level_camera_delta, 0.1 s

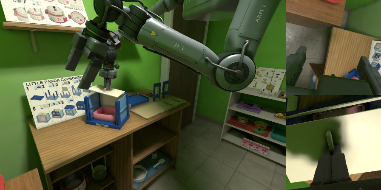R -225 267 892, -14 99 4, 95 15 -28, 5. L -193 90 429, -51 86 0, -63 -37 68, 94. Base. Camera 500, 1 33 94, 100 -2 0

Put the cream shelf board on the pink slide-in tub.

R500505500500499500495 L500500500 B500500500
